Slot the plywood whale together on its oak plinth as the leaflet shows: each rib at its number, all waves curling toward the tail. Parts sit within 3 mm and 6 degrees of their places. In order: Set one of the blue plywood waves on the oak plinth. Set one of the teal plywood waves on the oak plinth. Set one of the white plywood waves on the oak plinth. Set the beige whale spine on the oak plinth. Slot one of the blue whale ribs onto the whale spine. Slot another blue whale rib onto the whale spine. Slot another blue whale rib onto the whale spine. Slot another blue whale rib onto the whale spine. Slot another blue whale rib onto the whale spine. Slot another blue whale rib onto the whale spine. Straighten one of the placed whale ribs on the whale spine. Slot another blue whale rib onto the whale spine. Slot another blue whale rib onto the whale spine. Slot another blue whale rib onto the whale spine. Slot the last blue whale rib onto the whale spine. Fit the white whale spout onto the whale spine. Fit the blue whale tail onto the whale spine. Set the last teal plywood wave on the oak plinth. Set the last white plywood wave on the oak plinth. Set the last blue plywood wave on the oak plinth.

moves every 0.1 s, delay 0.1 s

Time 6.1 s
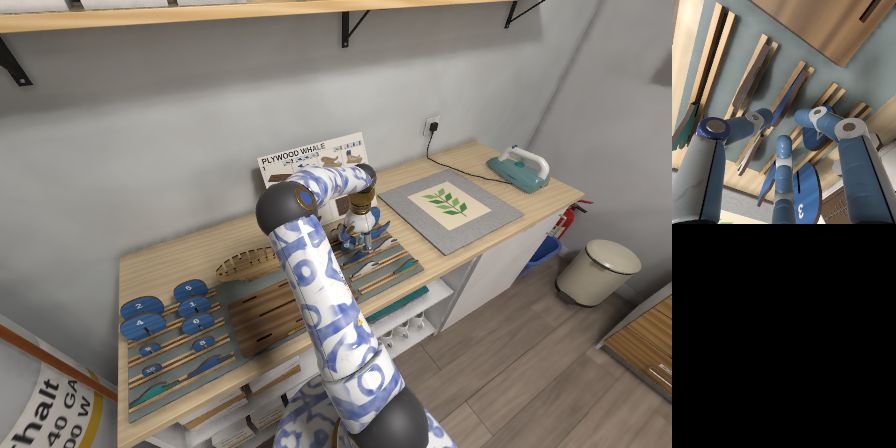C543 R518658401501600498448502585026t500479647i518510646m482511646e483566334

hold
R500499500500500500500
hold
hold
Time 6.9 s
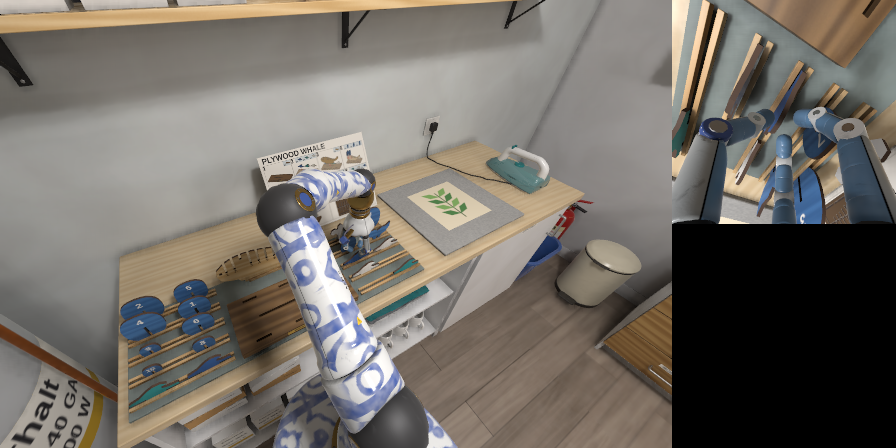C543 R518663401501600498449502586020t500483647i516509646m484509646e483569336

R500510499t500506500i496497500m504497500
Rt500506500i496497500m504497500
R500500500t500501500i496497500m504497500
Rt500500499i495497500m500500499
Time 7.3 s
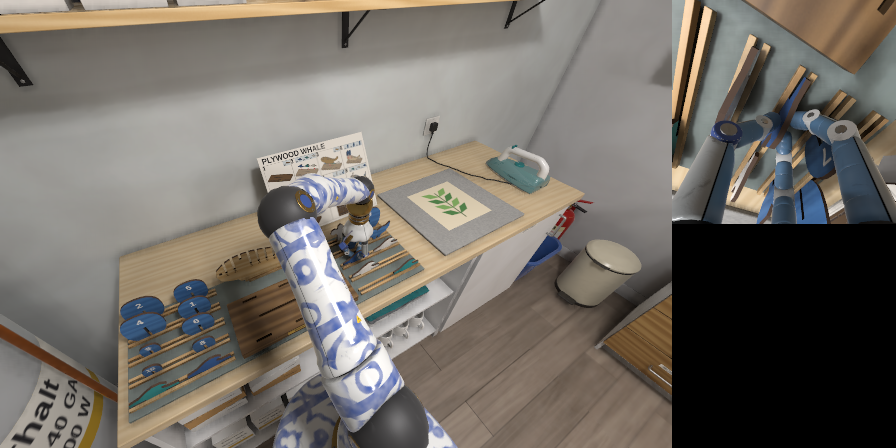C543 R518666400501600498450502586011t500488647i512507647m488507647e482570336

Ri495497500
Ri497498499m499501500
Rt500514493i486491490m516491491
Rt500526484i473483476m529483478
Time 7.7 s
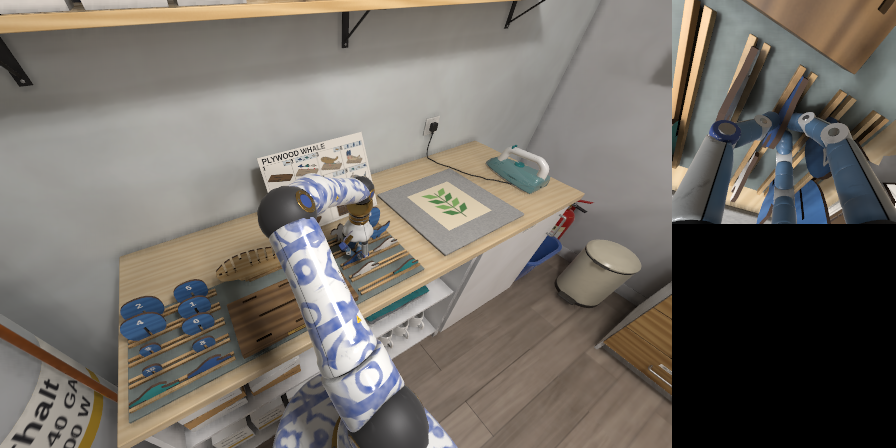C543 R518667400501600498450502586008t500487647i508506647m489507646e482570336

Rt500533476i467478465m535479467
Ri469479467
Rt500530478i468479466
hold
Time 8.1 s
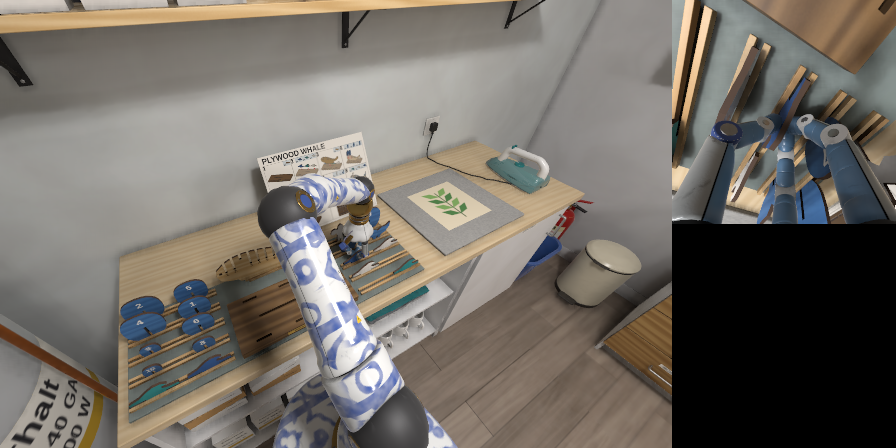C543 R518667400501600498450502586000t500490646i505505645m495505644e482570336

R500498500
R500491500
R498484499
R486481492501500501500
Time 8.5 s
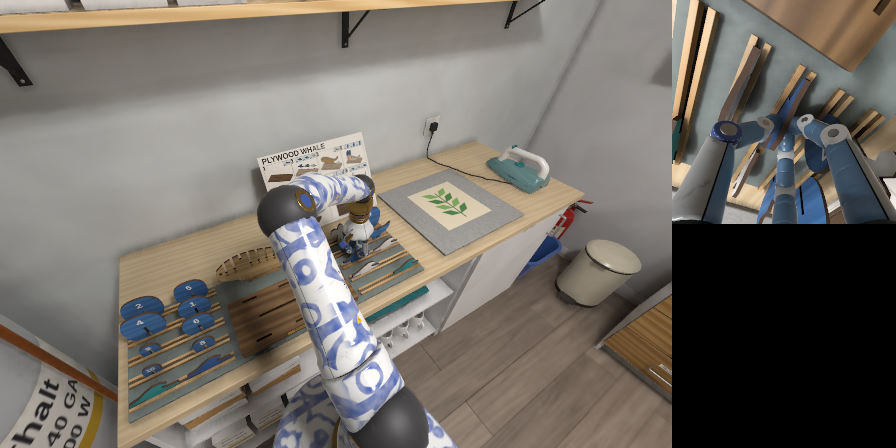C543 R518663400501600499450502586000t500490646i505505645m495505644e483568335

R473481485502500502500e487482476
R463482479503500503500e483480469
R457486477503500504500e483480466
R454488476503500504500e485480465
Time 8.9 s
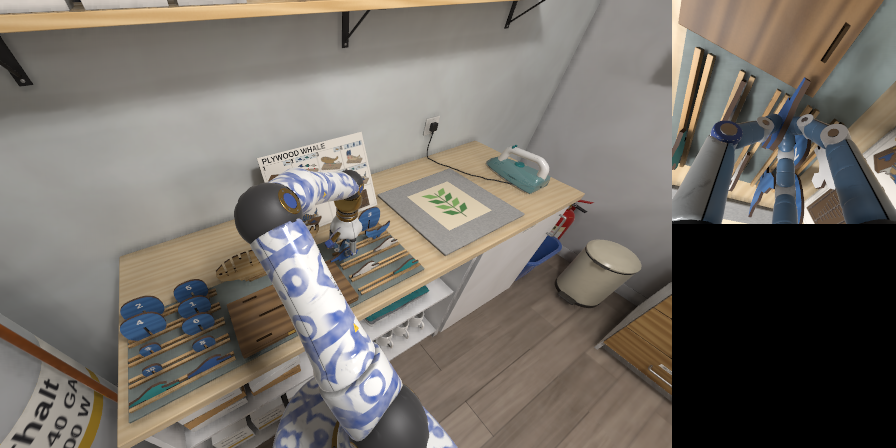C543 R506656394497600503450496586000t500490646i505505645m495505644e478561326

R454490475503500504500e487482464
R453492474503500504500e490484464
R453494474503500504500e492486464
R454495475503500504500e493488466
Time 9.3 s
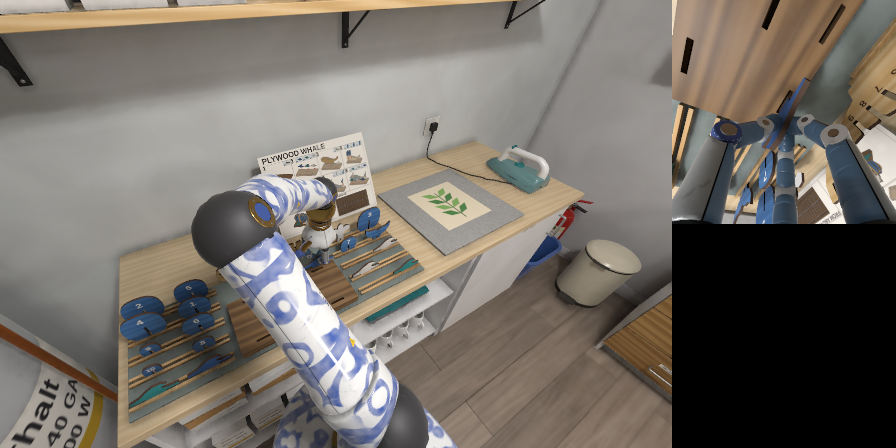C543 R483652381491599508450488586000t500490646i505505645m495505644e472552306

R453496475503500504500e494490468
R453498475503500504500e495492469
R453500474503500504500e495494470
R453501475503500505500e496496472
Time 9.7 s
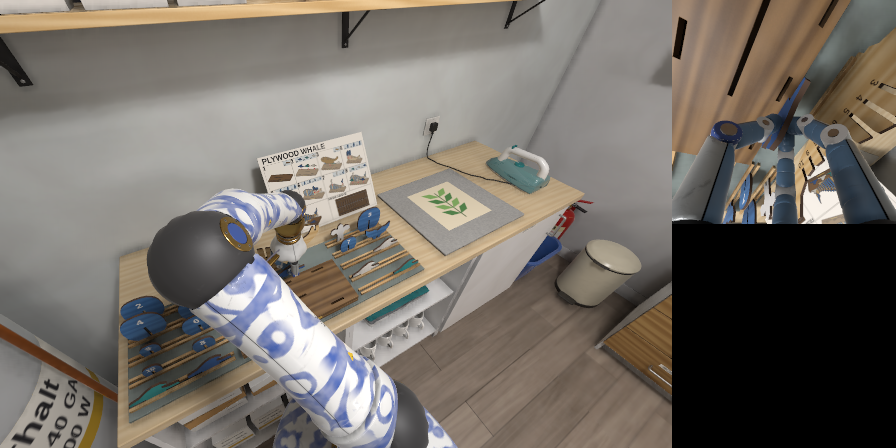C543 R463651370486598514451481585000t500490645i505505645m495505644e470548292

R454504475503500505500e495498475
R457508476503500504500e494501478
R461510479503500503500e493503483
R474512486e494504491
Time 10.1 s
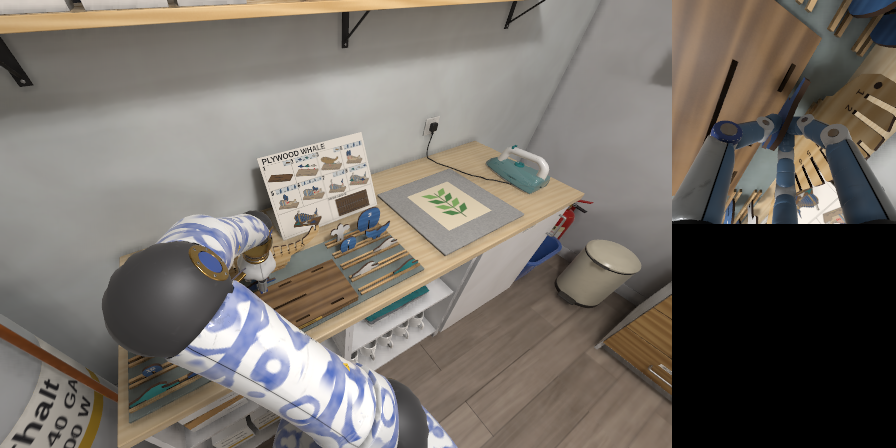C543 R445654360481596518452475584000t500490645i505505645m495506644e467549282

R487512493501500502500e495504499
R495507498
R499502499
hold
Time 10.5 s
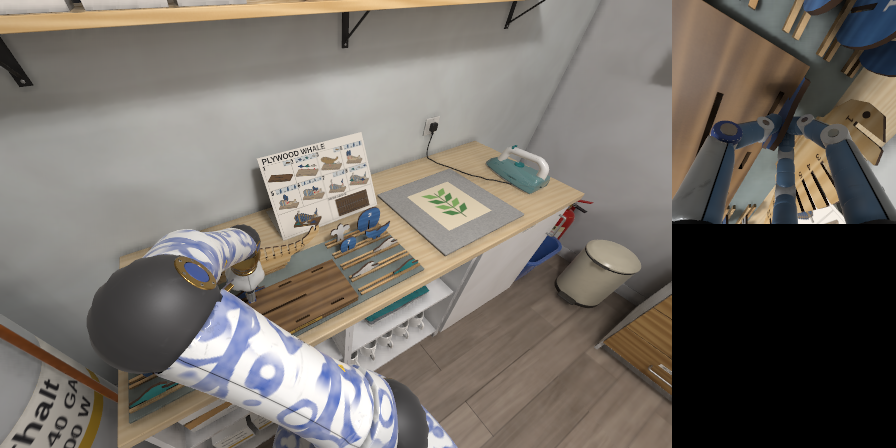C543 R441658358479596519453473584000t500490645i505505645m495506644e465550282

hold
hold
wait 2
R501505498
R502509496500501499500
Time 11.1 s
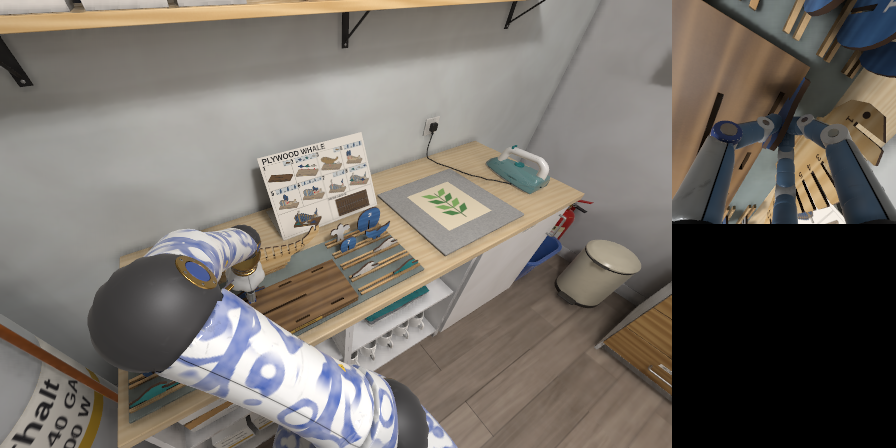C543 R441659358479596519453473584000t500490645i505505645m495506644e465550282

R502507497500502499500
R501503498
R501501498
hold
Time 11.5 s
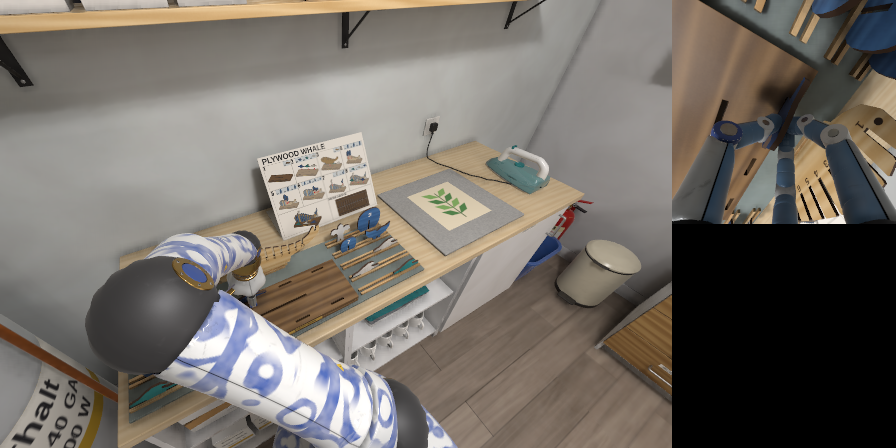C543 R442661357480596519454473585000t500490645i505505645m495506644e465550282

R500500500498499498500
R500500502495499497500
R500500503493499496500
R500501504492500495500
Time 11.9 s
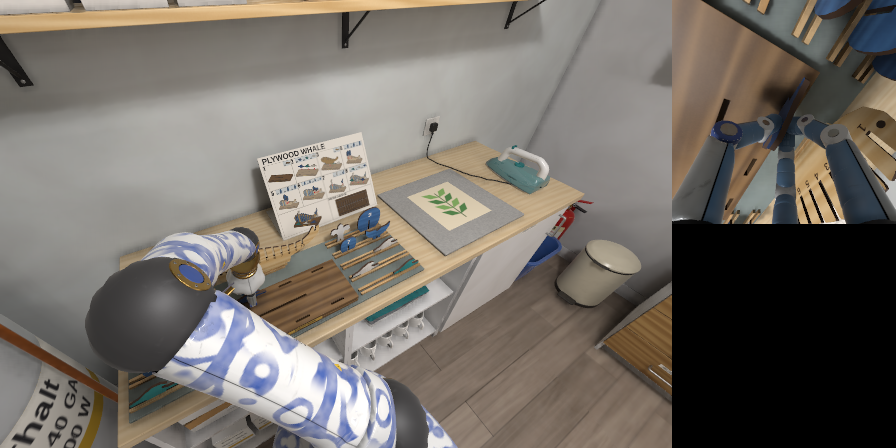C543 R442661357483598513452480586000t500490645i505505645m495506644e463553283

R498502504491500493500
R496503504491500490500
R496505503493500489500
R496505502495500491500
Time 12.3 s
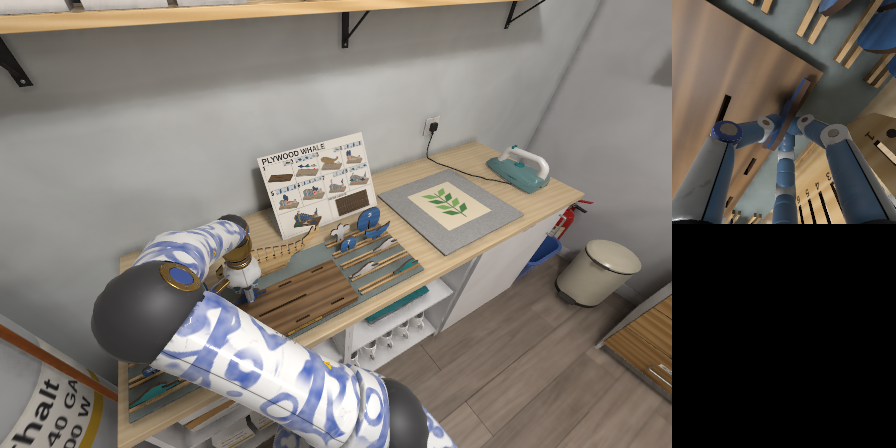C543 R441662359497600502451497587000t500490645i505505645m495506644e456561287

R497505501498500495500
R499504500
R500502500
hold
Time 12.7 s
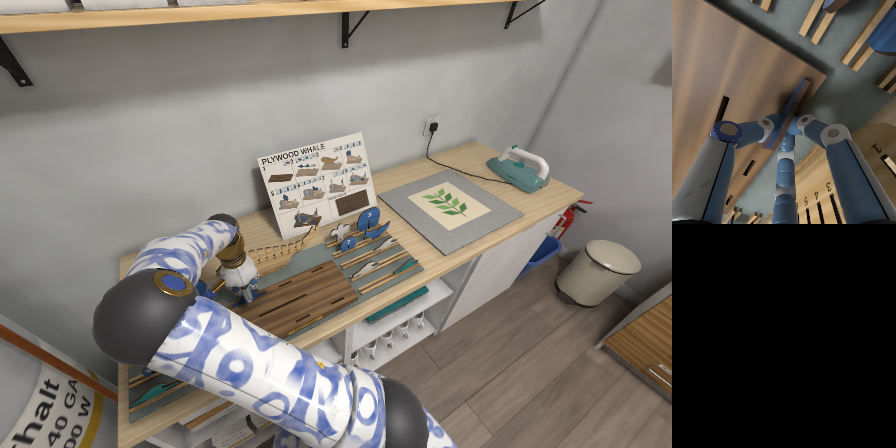C543 R440664359501600500451501587000t500490645i505505645m495506644e454564288

hold
Rt500516491i481488486m517488487
Rt500501500i499500500m501500500
Rt500499500i501500500m499500500
R500501500t500499500i501500500m499501500
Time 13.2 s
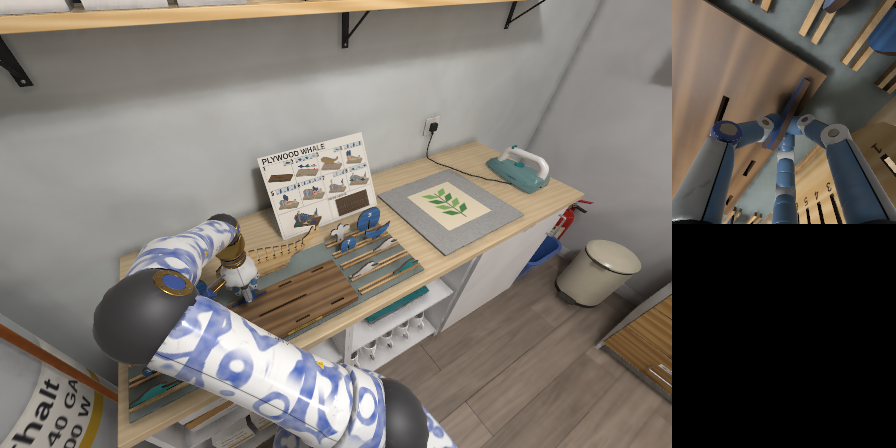C543 R440664359501600500451500587003t500488646i506506646m494507645e454563288

Rt500499499i501500499m499500499
Rt500498499i501501499m499500499
Rt500494500i507503500m494502501
Rt500493500i508502501m493502502
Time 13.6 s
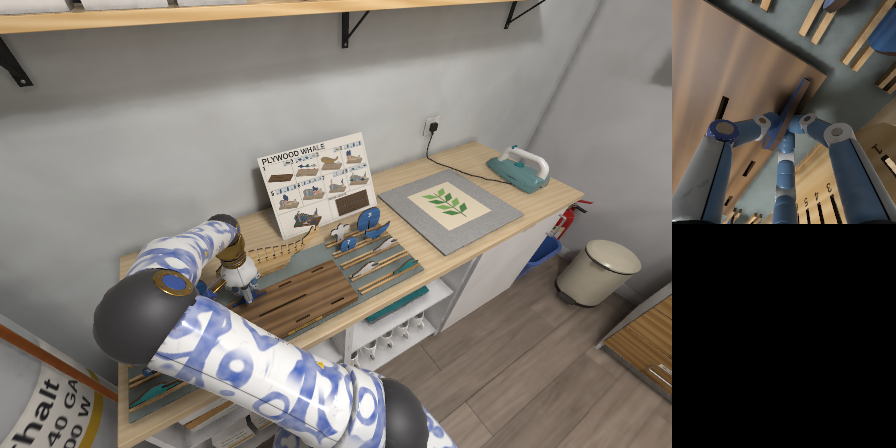C543 R440664359501600500451500587007t500486646i508507645m493507644e454564288

Rt500496501i507502501m493502502
Ri504501501
Rm497500501
hold
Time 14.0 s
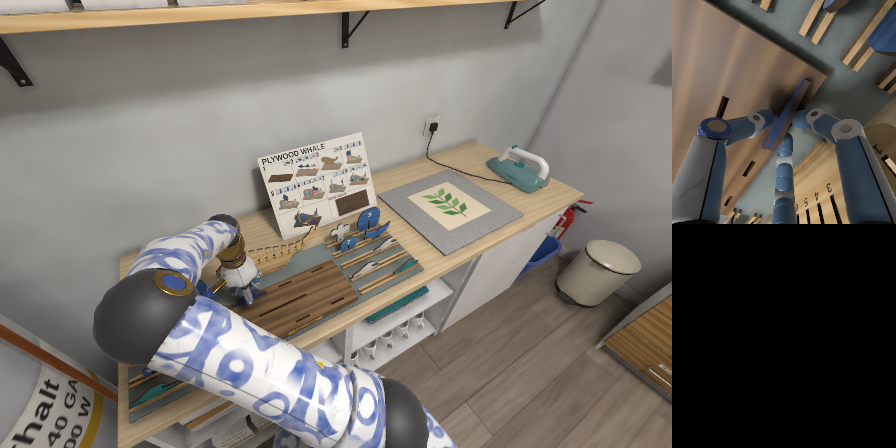C543 R440664359501600500451500587021t500480647i516510646m485509646e454564288

hold
R500491500e500499497
R502483500t500498500i503501500m497502500
R512478503
R525478507i502501500
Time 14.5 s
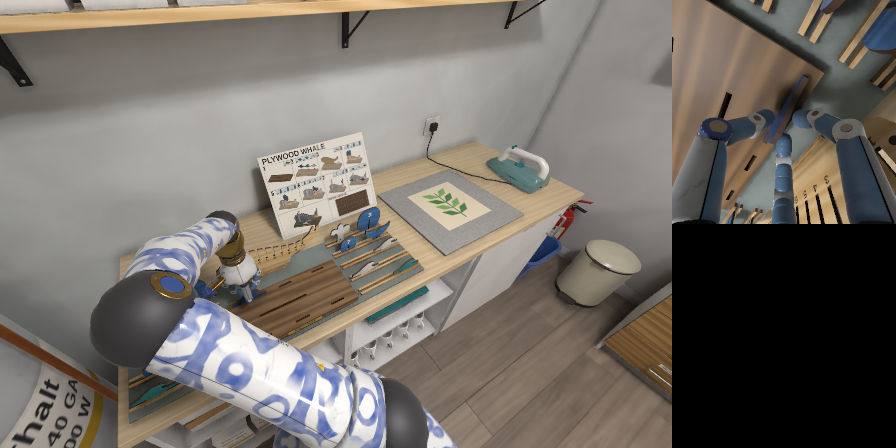C543 R441660359501600500451500587023t500480647i516510646m483509646e454562287

R539483510
R548488512e515487512
R552492514e514490515
R552494515499499500500e515491517
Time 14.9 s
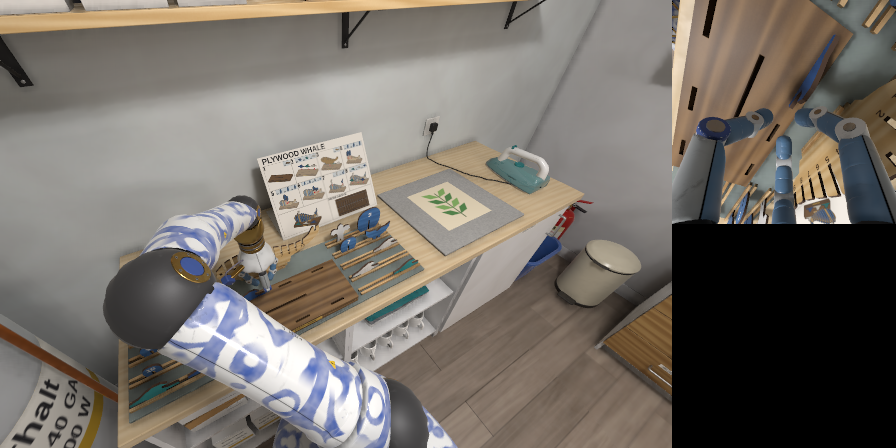C543 R458653364501600500451500587027t500479647i518511646m481511646e462554291

R552495514
R552496514
R552497514
R552498515e514498523
